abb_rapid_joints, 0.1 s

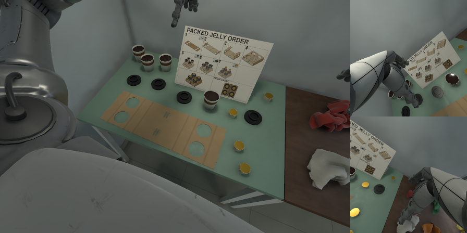R joints 62 66 -30 120 -113 98 -124, 549 -221 379, 0 0 -100, 100 0 0, 104, tips 9 -10 133, 25 112 135, 7 113 135, -11 113 131. L joints 68 72 -42 127 69 -92 67, 608 260 431, 0 0 -100, -100 0 0, 104, tips 9 10 133, 25 -112 135, 6 -113 135, -11 -113 131. Torso joints 782. Base. Head 28 57. Camera 118 33 667, 48 26 -84, 47 -88 0
T_ROB_R: MoveAbsJ [62.0,66.2,-29.9,119.8,-113.2,97.8,-123.6], vmax, fine, tool0;
T_ROB_R: g_MoveTo 103.7;
T_ROB_R: Set_thumb [8.8,-10.0,133.1];
T_ROB_R: Set_index [24.9,112.2,134.9];
T_ROB_R: Set_middle [6.5,112.7,135.3];
T_ROB_R: Set_ring [-11.4,113.1,131.4];
T_ROB_L: MoveAbsJ [68.1,71.9,-41.7,127.3,69.5,-91.7,66.8], vmax, fine, tool0;
T_ROB_L: g_MoveTo 103.7;
T_ROB_L: Set_thumb [8.8,9.9,133.1];
T_ROB_L: Set_index [24.9,-112.5,134.8];
T_ROB_L: Set_middle [6.5,-112.5,135.3];
T_ROB_L: Set_ring [-11.4,-113.1,131.3];
Set_torso [781.7];
Set_base [0.0,0.0,0.0];
Set_head [28.2,57.0];

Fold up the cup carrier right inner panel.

T_ROB_L: Set_index [23.9,-112.5,134.8];
T_ROB_L: Set_middle [6.5,-107.5,135.3];
T_ROB_L: Set_ring [-11.4,-112.1,131.3];
Set_base [0.1,0.1,0.0];
